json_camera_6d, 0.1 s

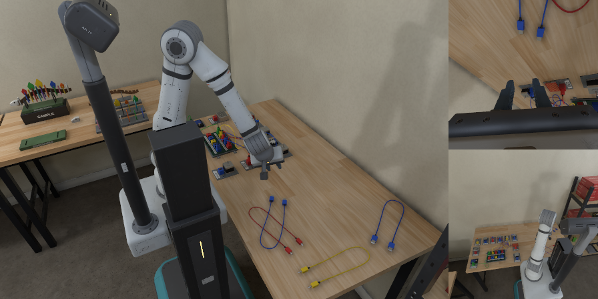R 189 65 1129, 38 39 84, -92 21 32, 31. Base. Camera 910, -7 -80 -60
{"arm": {"position": [0.189, 0.065, 1.129], "rotation": [0.049, 0.895, -0.444, -0.922, 0.211, 0.324], "gripper": 0.031}, "base": [0.000, 0.000, 0.000]}

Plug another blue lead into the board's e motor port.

{"arm": {"position": [0.191, 0.103, 1.157], "rotation": [-0.023, 0.914, -0.405, -0.958, 0.095, 0.269], "gripper": 0.031}, "base": [0.000, 0.000, 0.000]}
